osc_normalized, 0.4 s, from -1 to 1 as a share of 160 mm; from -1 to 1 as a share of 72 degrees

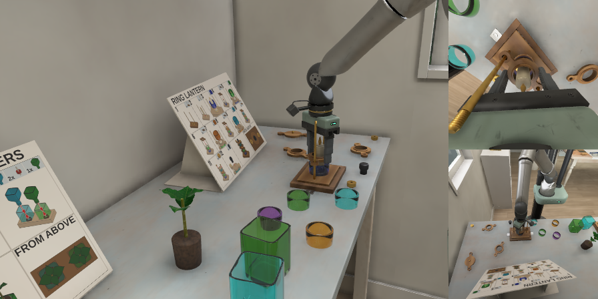R 462 -297 75, 0 0 -100, 78 -63 0, 64. Base. Camera 209 742 489, 45 -83 -34, -89 -46 -6

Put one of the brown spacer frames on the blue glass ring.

[0.001, 0.000, -0.083, 0.000, 0.000, 0.000, -0.07, 0.000, 0.000, 0.000]
